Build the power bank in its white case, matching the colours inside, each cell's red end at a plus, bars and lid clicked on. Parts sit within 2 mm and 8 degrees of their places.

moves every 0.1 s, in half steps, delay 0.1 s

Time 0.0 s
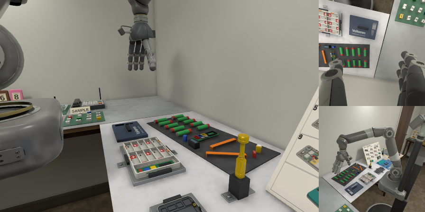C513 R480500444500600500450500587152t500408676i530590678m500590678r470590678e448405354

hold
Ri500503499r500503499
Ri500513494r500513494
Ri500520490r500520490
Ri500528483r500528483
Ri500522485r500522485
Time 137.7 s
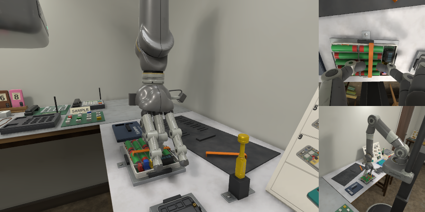C513 R492555359495600492537495407023t500475659i530625657m500521660r470624657e492388366

R500500500
Rt500501499
Rt500503499m500495500
R500506502t500504500
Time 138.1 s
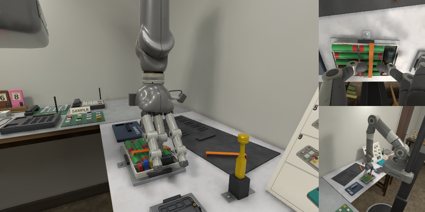C513 R492555359494600493537495407020t500477658i530625657m500521660r470624657e492388366

R500510502t500504500m500495500
R500510502t500504500m500495500
R500510502t500504500m500495500
R500508500t500504500m500495500
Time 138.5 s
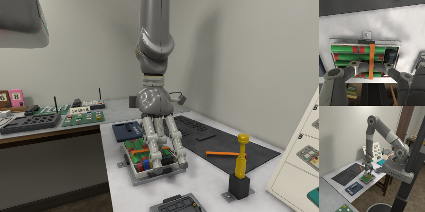C513 R492557360495600493537495407009t500482658i530625657m500514660r470624657e493390367

Rt500504500m500494500
Rt500504500m500499500
Rt500500499m500498499
Rt500501498i500496504m500497498r500495504
Ri500494505r500493506
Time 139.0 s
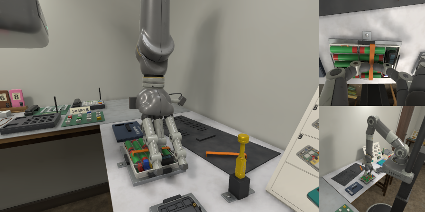C513 R492558359495600493537495407005t500484659i530624657m500512661r470624657e493390367

R500498500t500502499i500493506m500495498r500492506
R500494500i500495504r500493506
R500490500i500495504m500497499r500493505
R500486498
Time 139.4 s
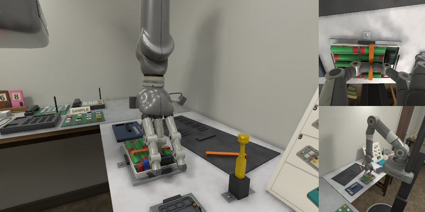C513 R492557359494600493537495407003t500484658i530617663m500510660r470616664e493389366

R500486500i500497502
R498488500r500498501
R492494497501498492500i500498501
R489498496504498487500i500497502
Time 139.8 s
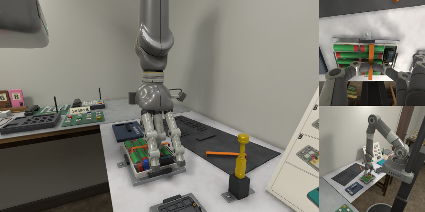C513 R492554359495600493537495407003t500484658i530614666m500510660r470611667e491386367

R490504498504500489500
R496510499
hold
R500504500
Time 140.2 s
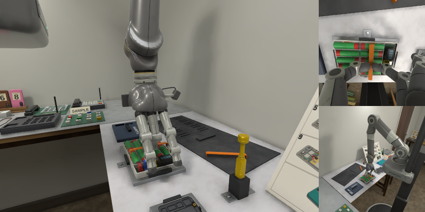C513 R490555359502600495537495407003t500484658i530611668m500510660r470610668e491387368

hold
hold
R502506498501500504500
R503514496503500507500
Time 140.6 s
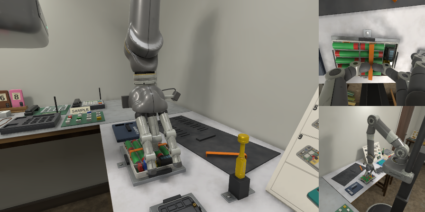C513 R490556359501600495538495407003t500484658i530611668m500510660r470610668e492388367

R503514496
R500510498
R498506500
hold
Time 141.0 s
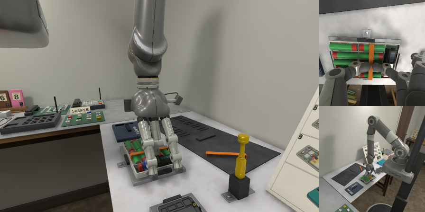C513 R491558358499600496538497407003t500484658i530611668m500510660r470610668e495390365

hold
R500504502m500498499
Rt500501500m500499500
R498502502t500499500m500501500
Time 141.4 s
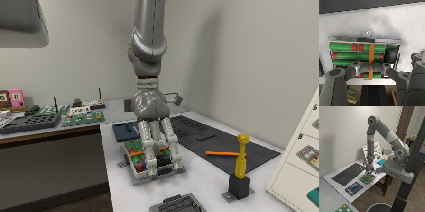C513 R491558358499600496538497407003t500484658i530611668m500511660r470610668e495390365

Rt500497500m500502500
Rt500496500m500504500
R500500502t500494500m500505500
R500490500t500494501i500507495m500507501r500507495
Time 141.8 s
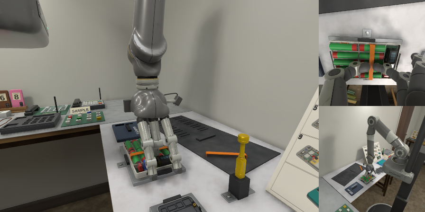C513 R490558359499600496538497407006t500483657i530611668m500513660r470610668e495390365

R500480498498500500500t500494501i500510493m500504501r500511493
R505484485491500494500t500499500i500511492m500502500r500511492
R511492474486500489500t500501500i500507494r500508494
R510500479489500492500t500502500i500504497
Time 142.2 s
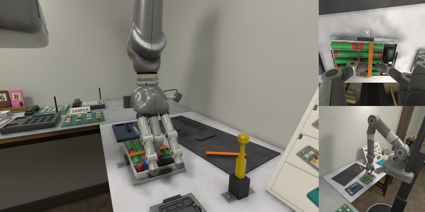C513 R491555357501600493538494408018t500477658i530620661m500518660r470620661e491388368

R506506489493500495500i500504497r500503498
R503512494i500503497
R500516498
R500518500i500501499r500501499
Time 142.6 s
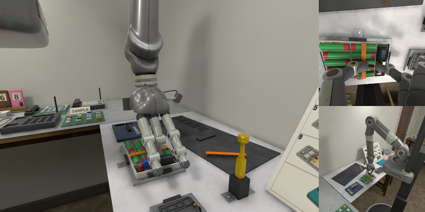C513 R492557354505599488537487408015t500479657i530623658m500518660r470623658e488391375

R500520498i500503497
R500522498t500498503r500502498
R501524496t500497505
Rt500495507
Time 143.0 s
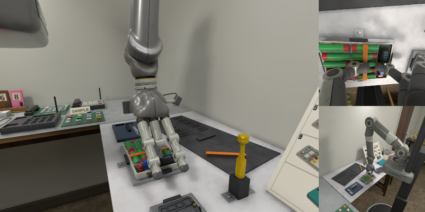C513 R492558355505599489537487408012t500483653i530622659m500518660r470623659e489392375

Rt500494508
Rt500493509i500504496
Rt500492510m500501500
Rt500491511
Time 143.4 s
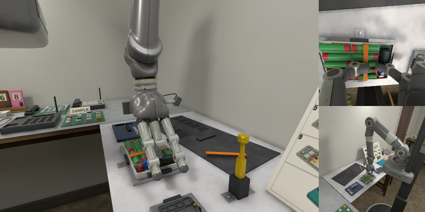C513 R492559355505599489537488408011t500483652i530622659m500518660r470623659e490392374

Rt500490512
Rt500489513
R501516494t500485513m500502500
R501510494t500483513
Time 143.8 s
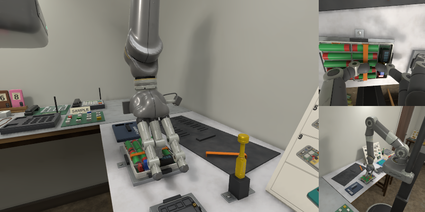C513 R492558354505599489537488408013t500482655i530622659m500519660r470623659e490391373

R503498494496496499500t500483512
R506482499496484499500t500483511
R517476505498460500500t500485508
R535484506500430500500e487486504
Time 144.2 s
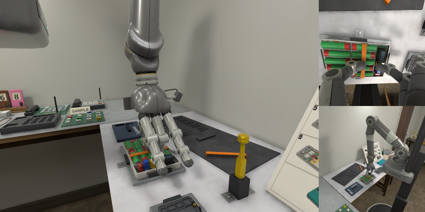C513 R495554354507599490551488415030t500467666i530622659m500521660r470623659e487387373

R556494506500410502500t500505495e503496492
R572498509500402502500t500510492
R579500510502400502500t500511492
R579500510502400502500
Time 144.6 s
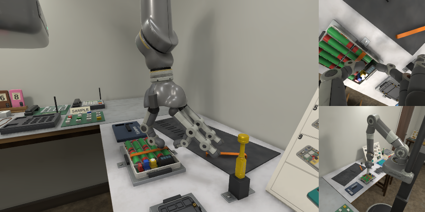C513 R509553356510599497595489472024t500473660i530622659m500521660r470623659e491387367

R574500507502408502500
R562500507500424502500
R553500508500434502500
R550500507500436502500
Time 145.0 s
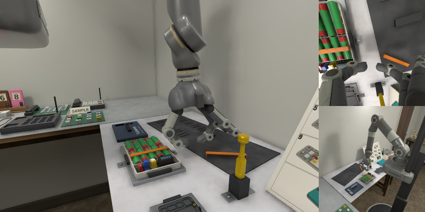C513 R524553358508600503594491534021t500476658i530622659m500521660r470623659e500387349

R552500505500438502500
R552500505500438502500
R550500507500438502500e531536386
R547500509500436500500e526544401
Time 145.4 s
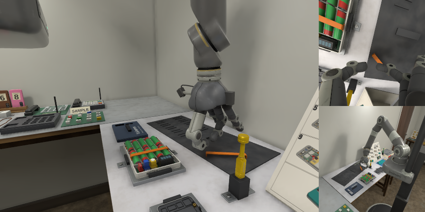C513 R535553360504600505566494575021t500476658i530622659m500521660r470623659e508394324

R548502507500434500500e519542428
R542508506500436502500
R531524506500444502500
R520534504500456500500
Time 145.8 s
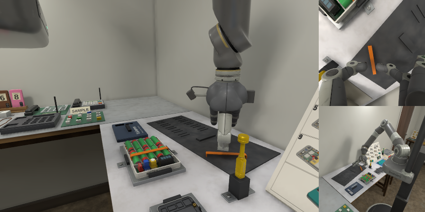C513 R544556361501600506524494597021t500476658i530622659m500521660r470623659e512404312

R510530502500476498500
R504520503
R498510502
hold
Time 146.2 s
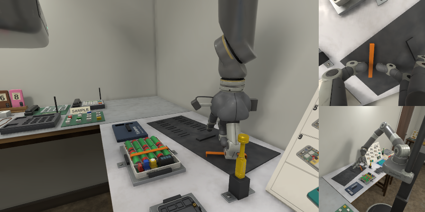C513 R545560361501600506514494599021t500476658i530622659m500521660r470623659e514409313

hold
R500504498t500503500i500503498m500495500r500502498
R500510498
R500512500t500504500m500495500
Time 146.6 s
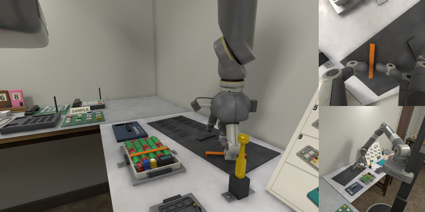C513 R545562361501600506514494599016t500478658i530623658m500517660r470622659e514410313

R500510500t500504500m500495500
R500506500t500504499m500495500
Rt500504499m500495500
Rt500504499m500495500
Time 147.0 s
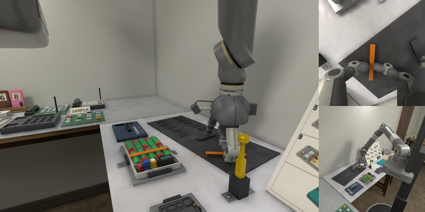C513 R545563361501600506514494599007t500482658i530625657m500512660r470622660e514411313

Rt500504500m500495500
Rt500500499m500499499
R500500500t500501499i500496504m500497498r500500499
R500494500i500493506r500498502
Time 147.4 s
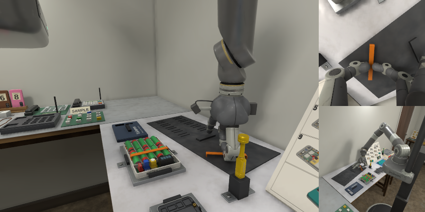C513 R545563361501600506514494599004t500483658i530624657m500510660r470621660e514410313

R500482500t500502499i500493506m500496498r500497502
R494464501500498500500i500495504r500499501
R483452503500494500500i500495504m500497499r500499500
R453462510500486500500i500495503r500501499
